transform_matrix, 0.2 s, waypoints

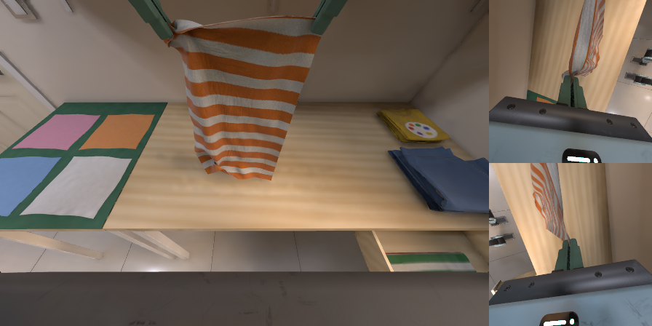R 511 -115 1245, 39 21 -90, 92 1 40, 2. L 513 127 1239, 38 -26 -89, -92 0 -39, 3. Base. Head 0 52. Camera 189 0 1304, 62 0 -78, 0 -100 0
right matrix: -0.091 0.916 0.391 0.511 0.978 0.007 0.211 -0.115 0.190 0.401 -0.896 1.245; gripper: 0.002
left matrix: -0.104 -0.920 0.378 0.513 -0.966 0.003 -0.260 0.127 0.238 -0.392 -0.889 1.239; gripper: 0.003
base: 0.000 0.000 0.000
head: 0.000 0.899

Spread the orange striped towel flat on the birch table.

right matrix: -0.082 0.939 0.334 0.509 0.978 0.012 0.207 -0.123 0.190 0.344 -0.920 1.247
left matrix: -0.147 -0.941 0.304 0.511 -0.911 0.009 -0.413 0.141 0.386 -0.338 -0.858 1.229; gripper: 0.002
base: 0.001 0.000 0.000
